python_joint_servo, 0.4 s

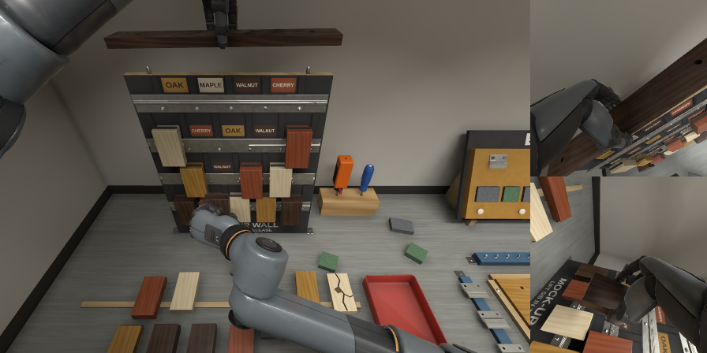R joints 25 22 -61 115 -20 -47 -14, 521 113 234, 90 1 -43, 6 99 14, 33, tips 16 11 124, 26 77 125, 6 45 63, -13 42 57. L joints 100 43 -52 78 70 -98 51, 661 73 579, 0 0 -100, -100 0 0, 52, tips 17 -11 123, 27 -80 125, 6 -80 125, -16 -81 121. Torso joints 712. Base. Head 0 40. Camera 136 0 677, 77 0 -64, 0 -100 0
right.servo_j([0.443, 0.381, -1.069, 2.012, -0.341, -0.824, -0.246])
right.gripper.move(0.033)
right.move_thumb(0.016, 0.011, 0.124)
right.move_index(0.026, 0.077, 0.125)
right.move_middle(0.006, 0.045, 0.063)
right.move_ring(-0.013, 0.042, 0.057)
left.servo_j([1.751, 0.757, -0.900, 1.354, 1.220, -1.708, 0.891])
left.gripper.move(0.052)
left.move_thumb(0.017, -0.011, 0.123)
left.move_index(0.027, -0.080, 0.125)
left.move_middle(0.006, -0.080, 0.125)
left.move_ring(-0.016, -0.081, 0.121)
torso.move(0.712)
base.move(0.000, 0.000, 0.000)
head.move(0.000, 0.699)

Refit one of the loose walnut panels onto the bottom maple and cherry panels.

right.servo_j([0.437, 0.322, -0.960, 1.798, -0.693, -0.520, -0.169])
right.gripper.move(0.018)
right.move_thumb(0.019, 0.032, 0.122)
right.move_index(0.024, 0.057, 0.121)
right.move_ring(-0.013, 0.041, 0.057)
left.servo_j([1.752, 0.758, -0.899, 1.356, 1.221, -1.710, 0.892])
left.gripper.move(0.037)
left.move_thumb(0.020, -0.038, 0.118)
left.move_index(0.028, -0.065, 0.123)
left.move_middle(0.005, -0.070, 0.123)
left.move_ring(-0.019, -0.077, 0.121)
